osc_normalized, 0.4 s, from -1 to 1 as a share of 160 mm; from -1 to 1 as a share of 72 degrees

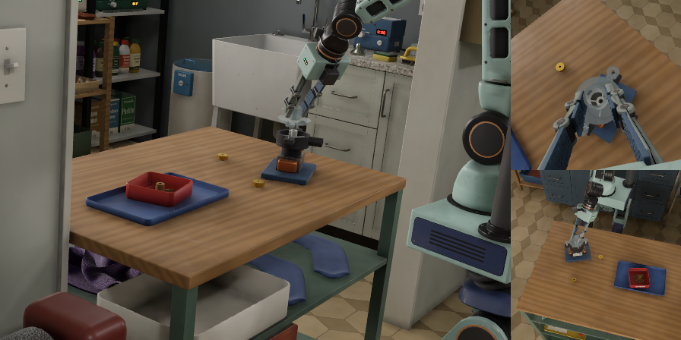R 527 21 1048, 53 -17 -83, -30 -95 0, 32. Base. Camera -704 1561 1469, 63 -72 -28, -73 -67 10

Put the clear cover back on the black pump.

[-0.006, -0.004, -0.003, 0.000, 0.000, 0.000, 0.68, 0.000, 0.000, 0.000]
